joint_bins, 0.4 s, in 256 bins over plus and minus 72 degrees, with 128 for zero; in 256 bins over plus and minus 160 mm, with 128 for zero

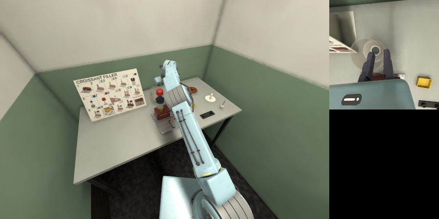R joints -30 61 -36 44 33 67 120, 792 280 166, 41 33 -85, 64 -77 1, 22. Torso joints 436. Base. Head 5 45. Camera 21 191 646, 70 6 -71, 8 -100 0

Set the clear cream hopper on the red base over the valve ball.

128 128 128 128 128 127 128 76 128 128 128 128 128 128
